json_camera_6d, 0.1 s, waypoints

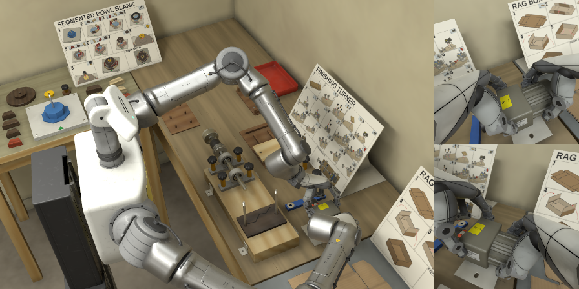R 372 272 1822, -9 42 90, 92 -32 24, 67, tips 12 9 134, 24 93 135, 6 92 135, -12 92 131. L 342 212 1856, 21 90 38, -92 32 -24, 73, tips 11 -6 134, 26 -96 136, 7 -96 135, -11 -46 60. Base. Camera 1492, -9 -74 -66
{"right": {"position": [0.372, 0.272, 1.822], "rotation": [-0.389, -0.848, 0.359, 0.917, -0.321, 0.236], "gripper": 0.067, "thumb": [0.012, 0.009, 0.134], "index": [0.024, 0.093, 0.135], "middle": [0.006, 0.092, 0.135], "ring": [-0.012, 0.092, 0.131]}, "left": {"position": [0.342, 0.212, 1.856], "rotation": [0.333, 0.298, -0.895, -0.919, 0.316, -0.236], "gripper": 0.073, "thumb": [0.011, -0.006, 0.134], "index": [0.026, -0.096, 0.136], "middle": [0.007, -0.096, 0.135], "ring": [-0.011, -0.046, 0.060]}, "base": [0.000, 0.000, 0.000]}

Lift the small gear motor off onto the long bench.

{"right": {"position": [0.372, 0.270, 1.818], "rotation": [-0.400, -0.841, 0.365, 0.912, -0.325, 0.251], "gripper": 0.053, "thumb": [0.016, 0.057, 0.122], "index": [0.023, 0.066, 0.131], "middle": [0.006, 0.076, 0.132], "ring": [-0.011, 0.086, 0.131]}, "left": {"position": [0.342, 0.209, 1.854], "rotation": [0.333, 0.305, -0.892, -0.920, 0.314, -0.236], "gripper": 0.059, "thumb": [0.012, -0.055, 0.123], "index": [0.024, -0.071, 0.133], "middle": [0.006, -0.072, 0.131], "ring": [-0.011, -0.045, 0.061]}, "base": [0.001, 0.000, 0.001]}
